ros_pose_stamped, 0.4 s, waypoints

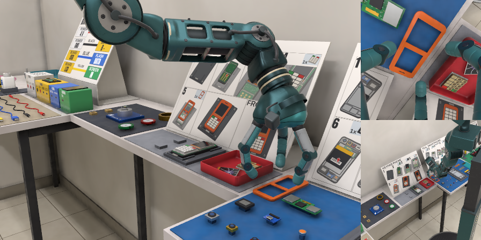R 370 -347 36, 0 0 -100, 35 94 0, 75, tips 0 -46 152, 39 23 152, -40 23 152. Base. Camera -263 -535 310, 81 52 -26, 53 -85 -2
pose: {position: {x: 0.3697, y: -0.3466, z: 0.0361}, orientation: {x: -0.180, y: -0.984, z: -0.002, w: 0.000}}
gripper: {position: 0.0751}
thumb: {thumb_x: 0.0000, thumb_y: -0.0460, thumb_z: 0.1523}
index: {index_x: 0.0395, index_y: 0.0228, index_z: 0.1520}
middle: {middle_x: -0.0399, middle_y: 0.0230, middle_z: 0.1523}
base: {forward: 0.0000, left: 0.0000, turn_left: 0.000}

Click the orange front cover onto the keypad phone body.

pose: {position: {x: 0.3702, y: -0.3468, z: 0.0163}, orientation: {x: -0.179, y: -0.984, z: -0.001, w: 0.000}}
gripper: {position: 0.0755}
thumb: {thumb_x: 0.0000, thumb_y: -0.0465, thumb_z: 0.1522}
index: {index_x: 0.0396, index_y: 0.0233, index_z: 0.1519}
middle: {middle_x: -0.0399, middle_y: 0.0231, middle_z: 0.1522}
base: {forward: 0.0001, left: 0.0000, turn_left: 0.000}
